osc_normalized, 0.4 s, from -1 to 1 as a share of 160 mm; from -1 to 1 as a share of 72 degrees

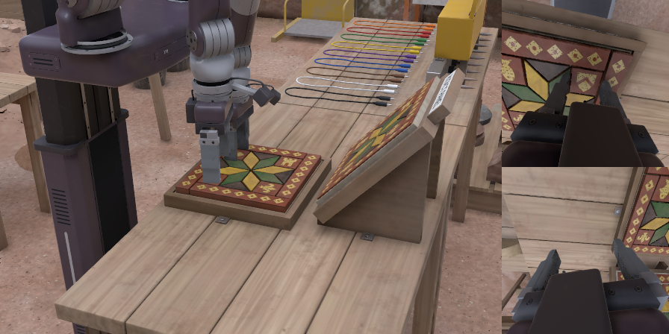R 323 -250 186, 0 0 -100, -26 96 0, 94. L 219 61 54, 0 -1 -100, 0 100 -1, 54. Base. Camera 791 -1192 711, -35 82 -45, 92 38 -3

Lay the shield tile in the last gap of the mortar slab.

[0.000, 0.000, 0.000, 0.000, 0.000, 0.000, -1.00, 0.010, 0.022, 0.099, 0.001, 0.001, 0.007, -0.15, 0.000, 0.000, 0.000]
